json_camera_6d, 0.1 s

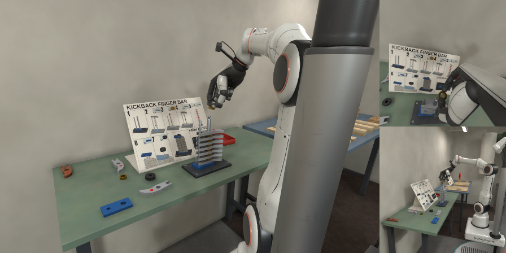R 91 -74 854, -30 94 14, -24 -22 95, 9, tips 24 45 155, 25 87 156, 9 64 88, -15 61 79, -32 60 72. Base. Camera 451, 2 -95 -30
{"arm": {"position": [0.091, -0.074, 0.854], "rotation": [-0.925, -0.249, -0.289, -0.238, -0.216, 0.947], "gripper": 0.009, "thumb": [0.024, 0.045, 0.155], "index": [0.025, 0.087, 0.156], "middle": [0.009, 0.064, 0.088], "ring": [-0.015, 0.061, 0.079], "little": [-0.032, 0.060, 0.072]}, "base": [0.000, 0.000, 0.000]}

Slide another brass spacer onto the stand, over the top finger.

{"arm": {"position": [0.083, -0.058, 0.858], "rotation": [-0.932, -0.248, -0.264, -0.236, -0.138, 0.962], "gripper": 0.000, "thumb": [0.025, 0.053, 0.152], "index": [0.026, 0.080, 0.153], "middle": [0.009, 0.064, 0.088], "ring": [-0.015, 0.062, 0.078], "little": [-0.031, 0.060, 0.072]}, "base": [0.000, 0.000, 0.000]}
